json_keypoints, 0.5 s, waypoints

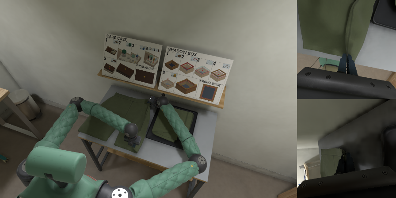R 910 -128 848, 35 64 -69, 10 -75 -65, 3. L 490 -148 858, 0 -1 -100, -2 -100 1, 4. Base. Camera -55 -432 2101, 61 20 -77, 31 -95 1
{"right": {"points": [867.9, -204.3, 930.0, 908.6, -118.9, 855.3, 910.9, -136.5, 840.1]}, "left": {"points": [489.6, -146.2, 977.8, 489.6, -160.0, 858.0, 490.0, -135.9, 857.7]}, "base": [0.0, 0.0, 0.000]}

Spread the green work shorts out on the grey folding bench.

{"right": {"points": [846.0, -149.7, 955.6, 906.2, -85.4, 873.5, 909.1, -103.3, 864.1]}, "left": {"points": [499.9, -111.6, 1047.1, 499.8, -124.6, 927.1, 500.2, -98.3, 927.1]}, "base": [0.1, 0.0, 0.000]}
